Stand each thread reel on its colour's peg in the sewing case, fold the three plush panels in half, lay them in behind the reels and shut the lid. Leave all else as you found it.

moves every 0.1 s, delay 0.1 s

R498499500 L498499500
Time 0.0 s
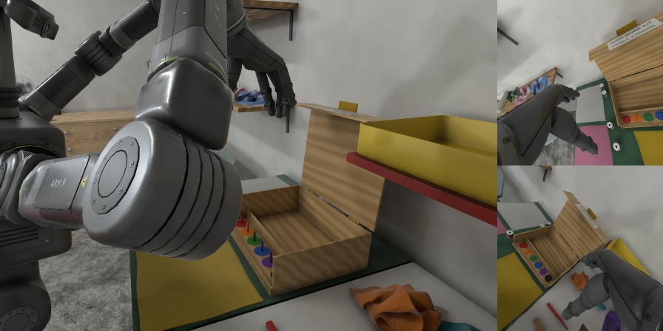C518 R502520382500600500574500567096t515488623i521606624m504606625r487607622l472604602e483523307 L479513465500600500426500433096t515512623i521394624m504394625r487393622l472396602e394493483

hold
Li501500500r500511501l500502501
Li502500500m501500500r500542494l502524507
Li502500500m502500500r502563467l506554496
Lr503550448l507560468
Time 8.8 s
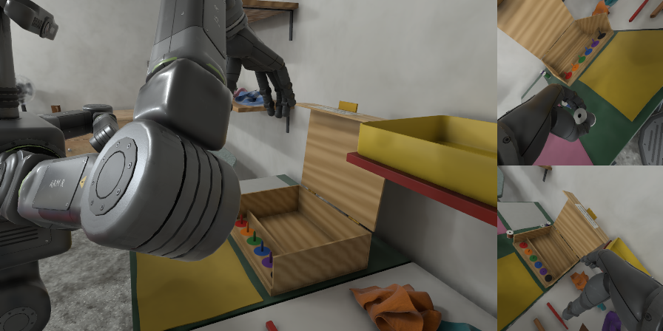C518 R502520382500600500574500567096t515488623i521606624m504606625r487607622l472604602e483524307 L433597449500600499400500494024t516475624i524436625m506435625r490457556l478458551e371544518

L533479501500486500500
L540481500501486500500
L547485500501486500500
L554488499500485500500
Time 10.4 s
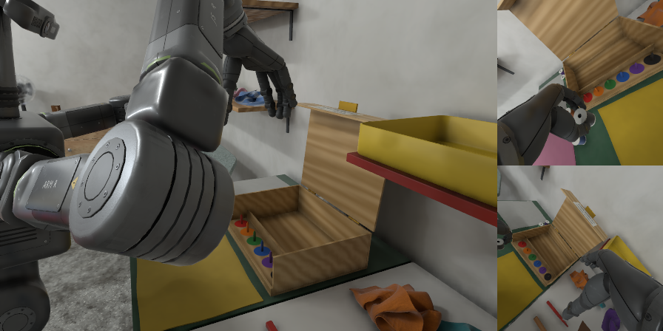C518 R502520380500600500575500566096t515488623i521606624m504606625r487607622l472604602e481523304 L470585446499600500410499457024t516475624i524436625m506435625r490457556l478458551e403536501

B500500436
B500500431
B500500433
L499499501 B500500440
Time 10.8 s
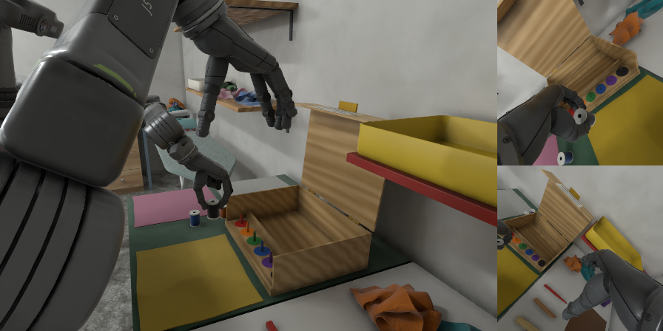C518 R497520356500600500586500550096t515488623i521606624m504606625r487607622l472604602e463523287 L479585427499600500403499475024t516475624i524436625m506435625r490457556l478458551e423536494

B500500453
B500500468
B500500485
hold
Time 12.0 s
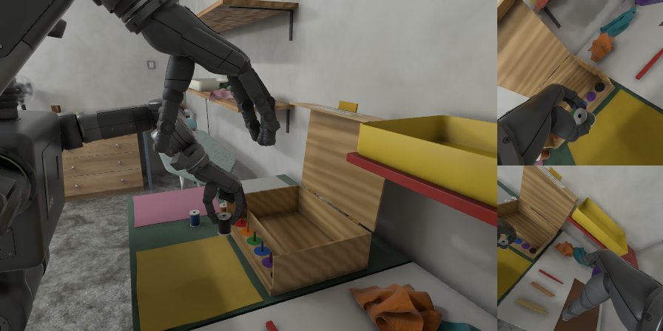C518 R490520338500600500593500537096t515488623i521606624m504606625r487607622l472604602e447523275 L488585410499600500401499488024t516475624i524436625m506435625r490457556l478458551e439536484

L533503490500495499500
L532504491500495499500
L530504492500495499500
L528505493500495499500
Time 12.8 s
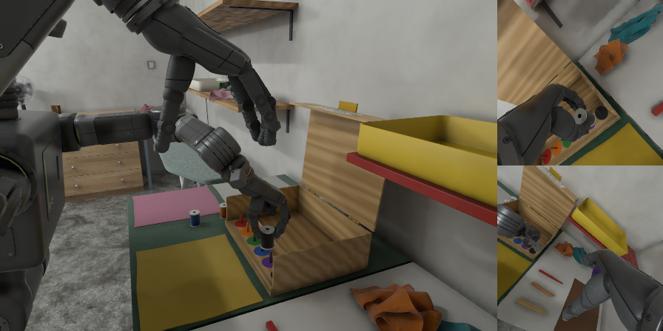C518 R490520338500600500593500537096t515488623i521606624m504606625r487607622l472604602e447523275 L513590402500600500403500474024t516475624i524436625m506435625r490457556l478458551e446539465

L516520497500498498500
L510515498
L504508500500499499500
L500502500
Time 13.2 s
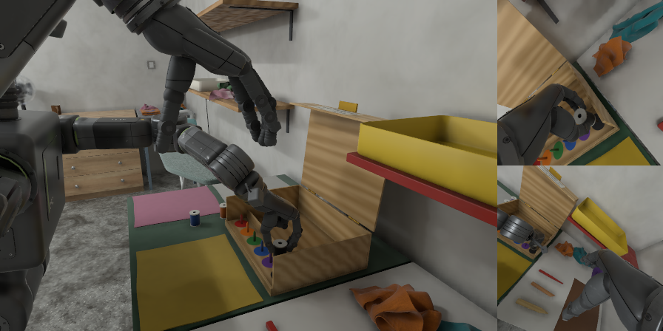C518 R491520338500600500593500537096t515488623i521606624m504606625r487607622l472604602e447523275 L519598400501600500404501472024t516475624i524436625m506435625r490457556l478458551e447544458

hold
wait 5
L498499500
L498501499
L499503499e500508498
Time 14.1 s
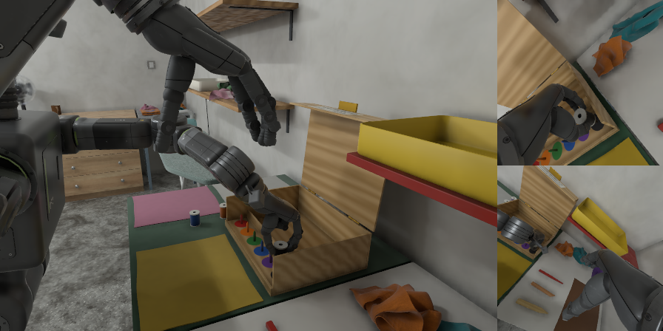C518 R490520338500600500593500537096t515488623i521606624m504606625r487607622l472604602e447523275 L519598400501600500404501472024t516475624i524436625m506435625r490457556l478458551e447545458

L499505500e500511498
L499505501t500488498i499505499e500511498
L499504501
L498505501
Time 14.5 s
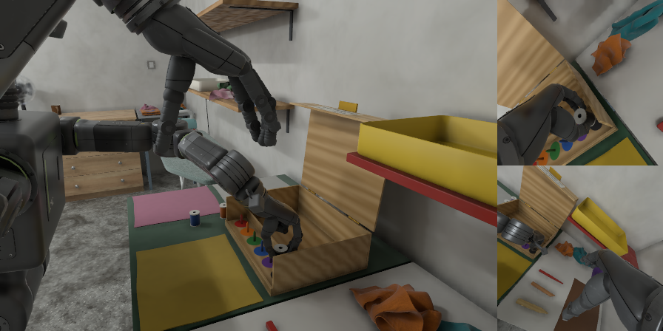C518 R491520338500600500593500537096t515488623i521606624m504606625r487607622l472604602e447523275 L519600400501600500404501472024t516475624i524436625m506435625r490457556l478458551e447548457

L498505500
L499505500
L499505500
L499505501
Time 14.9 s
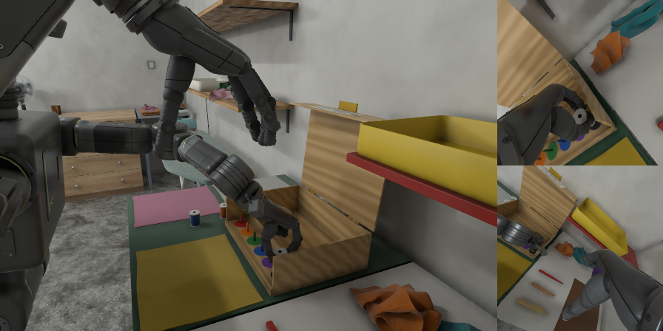C518 R490520338500600500593500537096t515488623i521606624m504606625r487607622l472604602e447523275 L519603400501600500404501472025t516475625i524436626m506435625r490457556l478458551e447550457

L499505501
L499504501
L499504500
L498505500
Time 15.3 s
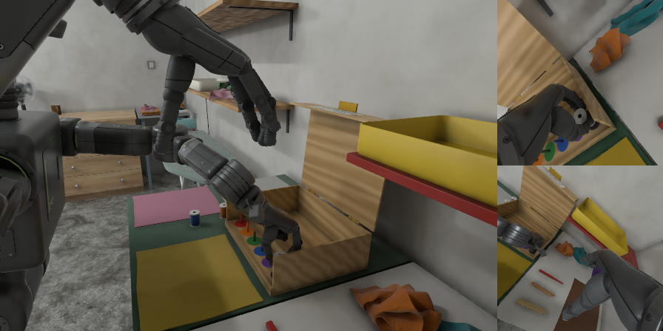C518 R490520338500600500593500537096t515488623i521606624m504606625r487607622l472604602e447523275 L519605400501600500404501472025t516475625i524436626m506435625r490457556l478458551e447551457

L498505500
L499504501
L499503501
hold
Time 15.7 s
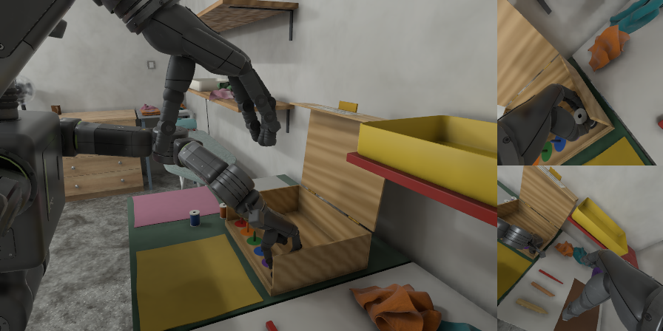C518 R490520338500600500593500537096t515488623i521606624m504606625r487607622l472604602e447523275 L519608400501600500404501472025t516475625i524436626m506435625r490457556l478458551e446553457

hold
Lt500493499i500503500m500504499
Lt500499500i500501500m500501500
Lt500501500i500499500m500499500
Lt500501500i500498500m500498500
Lt500502500i500497500m500498500
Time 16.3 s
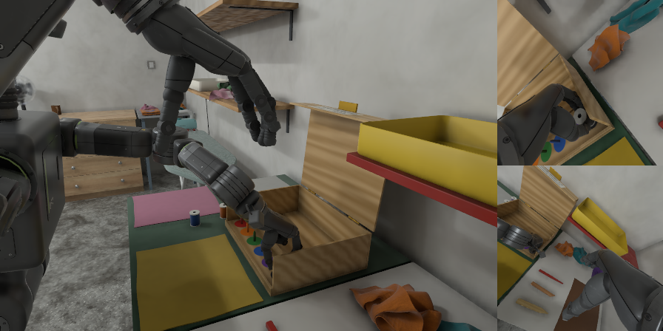C518 R490520338500600500593500537096t515488623i521606624m504606625r487607622l472604602e447523275 L519608400501600500404501472027t516477625i524435626m506434625r490457556l478458551e446553457

Lt500503500i500497500m500497500
Lt500507500i500491500m500492500r500501502l500501501
Lt500505499i500491499m500491500r500502506l501502505
Lt500502499m500491500r500501504l500501503
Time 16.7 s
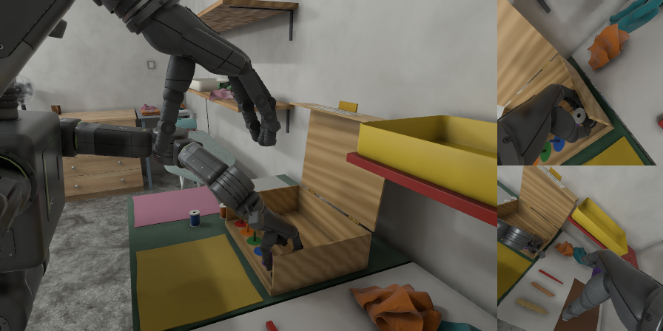C518 R490520338500600500593500537096t515488623i521606624m504606625r487607622l472604602e447523275 L519608400501600500404501472037t515482625i524429626m506430625r490458557l478459552e446553457

Lm500492501l501502503
Li500496500m500492501r500502504l501502503
Li500496501m500492502
Lm501491502l500500502
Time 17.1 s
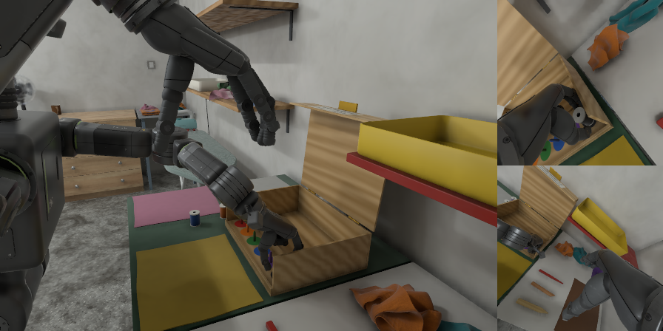C518 R490520338500600500593500537096t515488623i521606624m504606625r487607622l472604602e447523275 L518608399501600500404501472040t516482624i524426625m506427624r490459562l479461556e446553457

L501499502m501491502r500500502l500500501
Ll500500501
L501499502m501491502r500499501l500500501
L501498502i500497500r500499501l500499501
hold
Li500499500m500491501
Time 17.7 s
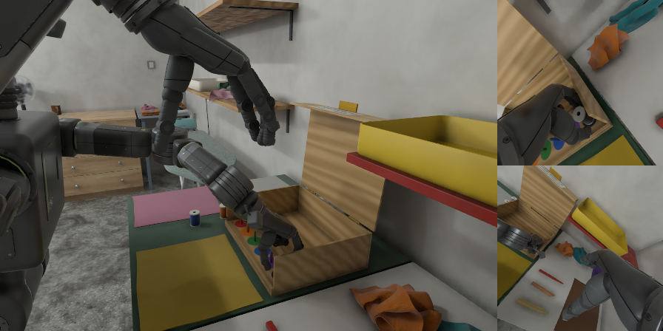C518 R490520338500600500593500537096t515488623i521606624m504606625r487607622l472604602e447523275 L518608399501600500404501472043t516482624i524424626m506425625r490460566l478461559e446553457

L501499502
Li501501500
L501498502t500503500i500498500m500488501
L501489502i500498500
L500477503m500488501
L495465505m500495501e500480507
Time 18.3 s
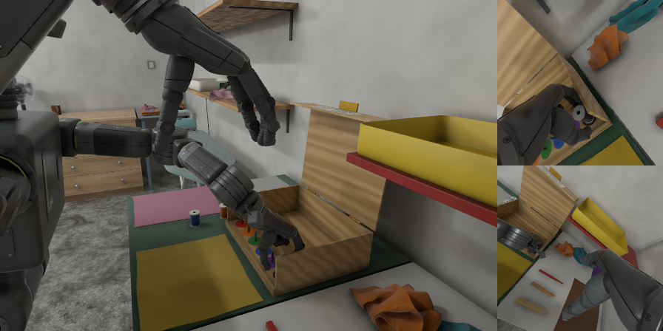C518 R490520338500600500593500537096t515488623i521606624m504606625r487607622l472604602e447523275 L518608399500600500404500472046t515484624i524422625m506423625r490460566l478461559e447552457

L489459506m500505500e499476512
L483464511m500508499
L478478515500501500500
L474490520
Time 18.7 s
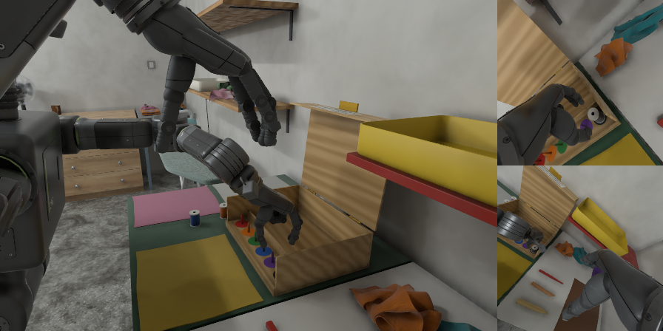C518 R490520338500600500593500537096t515488623i521606624m504606625r487607622l472604602e447523275 L515593402501600500404501472051t515485624i524421625m506418626r490460566l478461559e446544462

L472495524499502501500m500501500
L470497528500503501500
L468498530500503501500e484498537
L466499532500502500500e480497539
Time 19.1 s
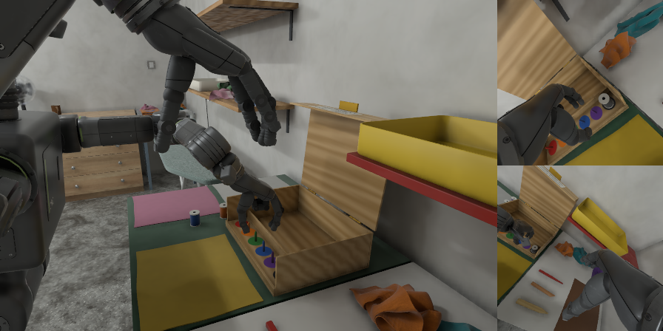C518 R491520338500600500593500537096t515488623i521606624m504606625r487607622l472604602e447523275 L505590412501600500403501474049t515485624i524421625m506421625r490460566l478461559e442544476

L465499535500502500500e477498540
L465499536500503501500e474500540
L465499537500503501500e471500539
L465498538500502501500e467499539
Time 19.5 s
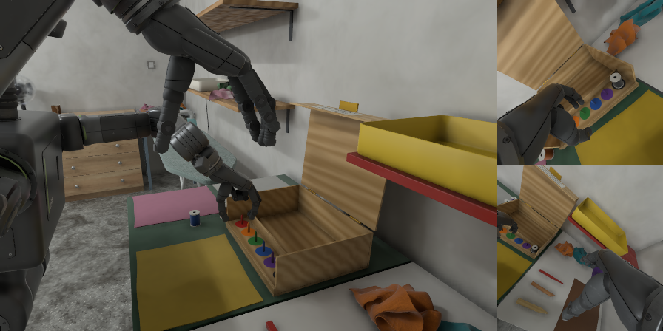C518 R490520338500600500593500537096t515488623i521606624m504606625r487607622l472604602e447523275 L492590426501600500403501478049t515485624i524421625m506421625r490460566l478461559e434543493

L465499538500502501500e464500537
L466499537500502501500e462500535
L467499536500503501500
L468500535500503500500
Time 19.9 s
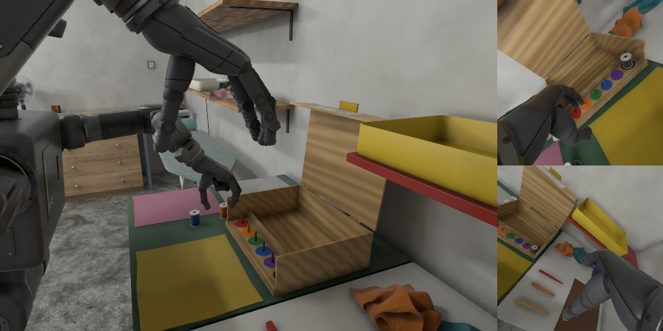C518 R490520338500600500593500537096t515488623i521606624m504606625r487607622l472604602e447523275 L479590441501600500402501481049t515485624i524421625m506421625r490460566l478461559e420543509

L469502535500503500500
L468508537
L468514538500502501500e445505523
L471520535500503501500e447506518
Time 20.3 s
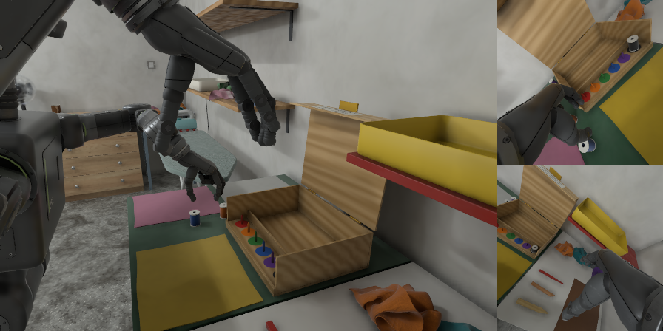C518 R490520338500600500593500537096t515488623i521606624m504606625r487607622l472604602e447523275 L467591456501600500401501484049t515485624i524421625m506421625r490460566l478461559e402545521

L476525528500503500500e455509512
L485532517500502500500e472513506
L494535507
L499533502
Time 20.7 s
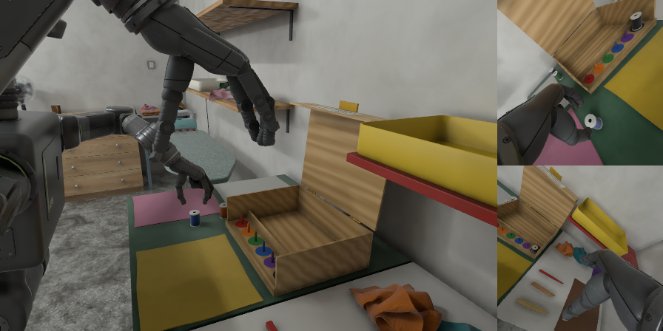C518 R490520338500600500593500537096t515488623i521606624m504606625r487607622l472604602e447524275 L458601467501600500401501488049t515485624i524421625m506421625r490460566l478461559e384549527

L500526500
L500515500
hold
hold
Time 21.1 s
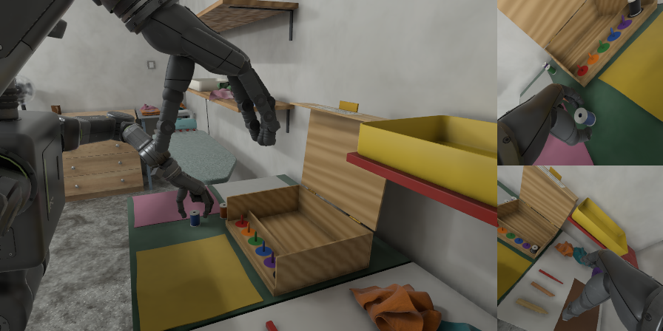C518 R490520338500600500593500537096t515488623i521606624m504606625r487607622l472604602e447524275 L458612468500600500401500488049t515485624i524421625m506421625r490460566l478461559e384554527

hold
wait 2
L501499501
hold
hold
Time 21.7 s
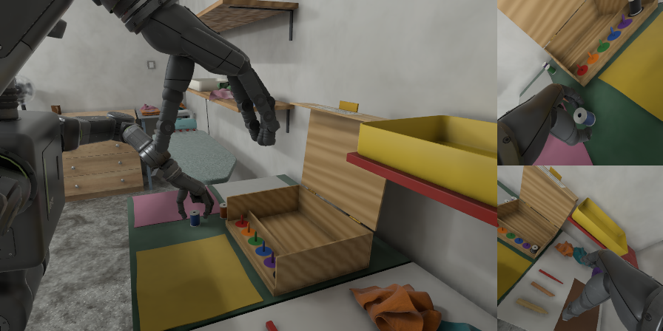C518 R490520338500600500593500537096t515488623i521606624m504606625r487607622l472604602e447524275 L458612468500600500401500488049t515485624i524421625m506421625r490460566l478461559e384554527

hold
L500497500t500495500i500505500m500505500
L500495500
Li500505500m500505500
L499498501t499497500i500505500m500505500
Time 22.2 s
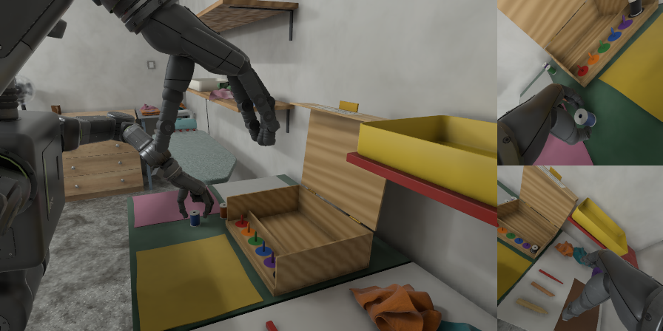C518 R490520338500600500593500537096t515488623i521606624m504606625r487607622l472604602e447524275 L459612468501600500401500488042t516482624i524425626m506425625r490460566l478461559e384554527

Lt499497500i500505500m500505500
Lt500497500i500505500m500505500
Lt500497500i500505500m500505500
Lt500497500i500505500m500505500
